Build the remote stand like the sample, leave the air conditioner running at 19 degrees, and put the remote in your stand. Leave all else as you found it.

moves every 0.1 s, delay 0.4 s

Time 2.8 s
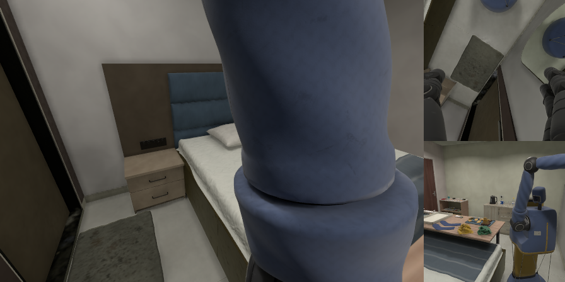C522 R390493321501600500437500422152t500408677i515590678m485590678e501428297 E449522

hold
hold
hold
hold
hold
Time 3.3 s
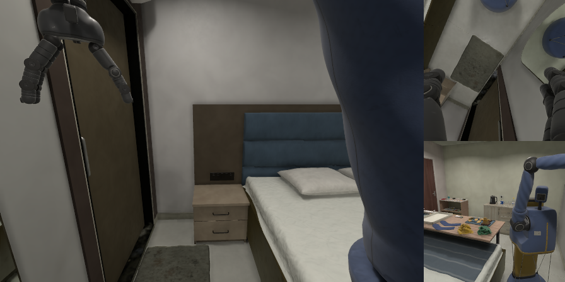C513 R427497352501600499416500446152t500408677i515590678m485590678e524432294 E468513

B498500500
B493501499
B486503497
B478505495
B471507493
B464508492
B457510490
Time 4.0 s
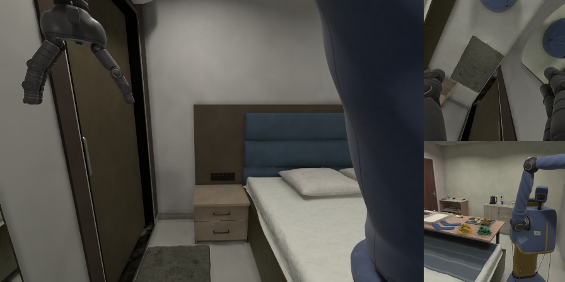C513 R428498352501600499415500447152t500408677i515590678m485590678e524432293 E468513

B451511489
B446512488
B441513487
B437514486
B433515485
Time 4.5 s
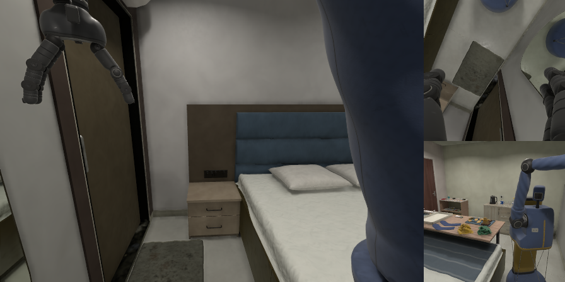C513 R428497352501600499415500447152t500408677i515590678m485590678e525432293 E468513

B432516485
B431516485
B430516485
B430516484
B431516484
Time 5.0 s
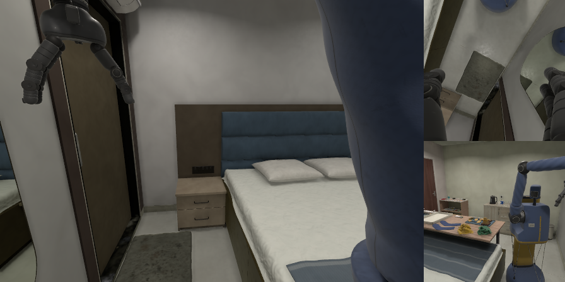C513 R428497352501600499415500447152t500408677i515590678m485590678e522432297 E468513

B433515485
B436514486
B439514487
B443513488
B449511489
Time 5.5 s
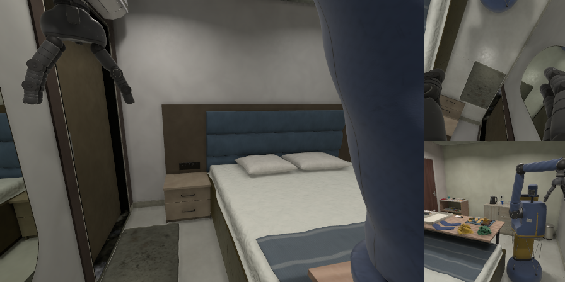C513 R427497352501600499415500447152t500408677i515590678m485590678e524432294 E468513

B454510490
B460509491
B467508492
B475506494
B482504496
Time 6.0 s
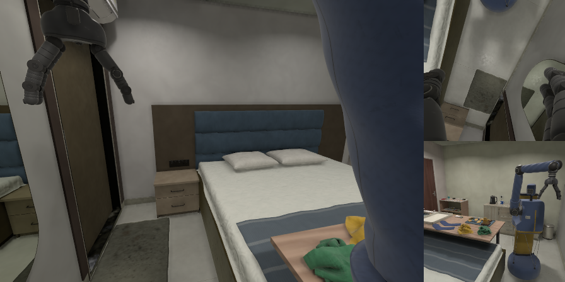C512 R427497352501600499415500447152t500408677i515590678m485590678e523432297 E468513

B489502498
B495501499
B492500498
B483500496
B472500494
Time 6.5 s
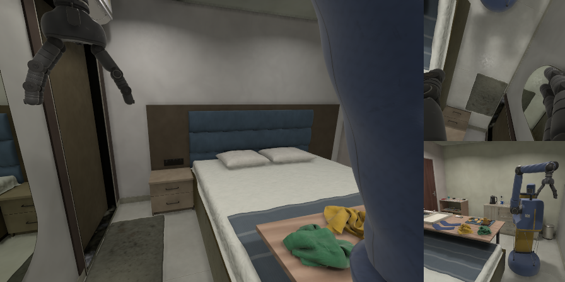C512 R427497353501600499415500447152t500408677i515590678m485590678e523432295 E468513

B462501492
B453501490
R499499498 B446501489
B440501487
B436502486
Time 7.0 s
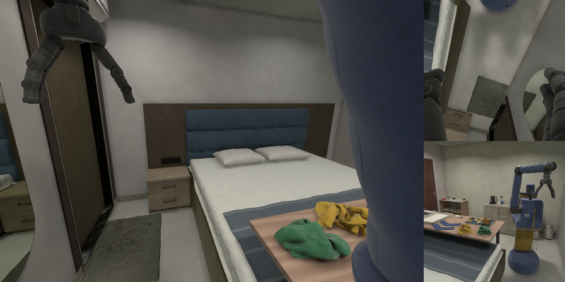C513 R428497351501600499415500447152t500408677i515590678m485590678e524432294 E468513

B433502486
B431502485
B433502485
B435502486
B440501487
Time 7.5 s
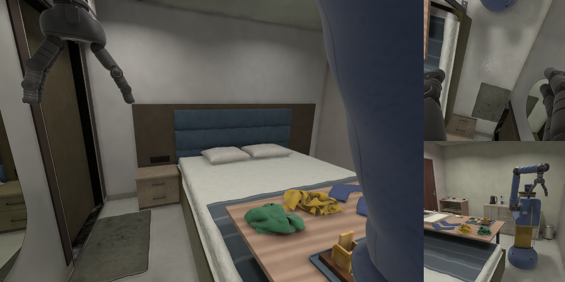C513 R428497352501600499415500447152t500408677i515590678m485590678e524432293 E468513

B447501489
B454501490
B463501492
B472501494
B483500496
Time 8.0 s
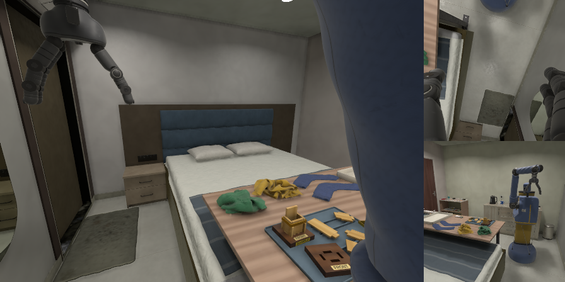C512 R427497352501600499415500447152t500408677i515590678m485590678e522432297 E468513

hold
hold
hold
hold
hold
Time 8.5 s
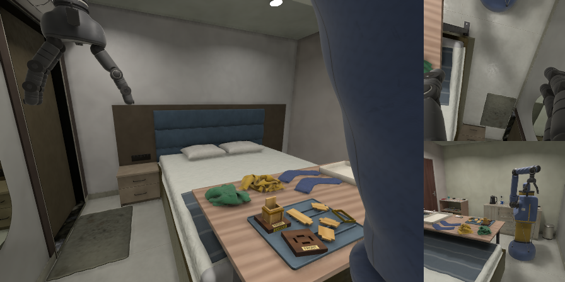C512 R427497352501600499415500447152t500408677i515590678m485590678e523432295 E468513

hold
hold
hold
R499499498
hold
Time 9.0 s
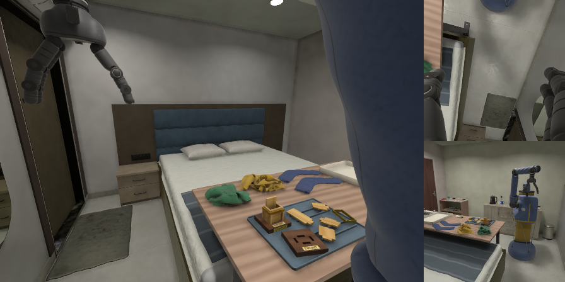C513 R428497352501600499415500447152t500408677i515590678m485590678e524432293 E468513

R500499498
R500500499
R500501500499500500500
R500502500
R500503500498500501500
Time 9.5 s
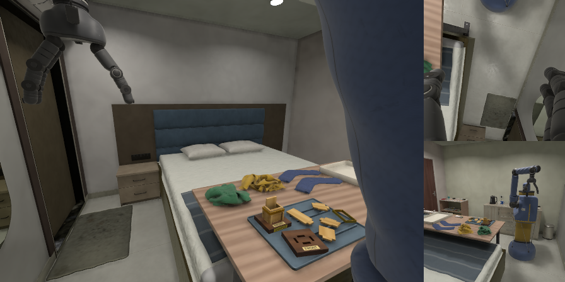C513 R428497352501600499415500447152t500408677i515590678m485590678e524432293 E468513

R500504500
R501504501498500501500
R500504500498500501500
R500505500497500501500
R500506501497500501500
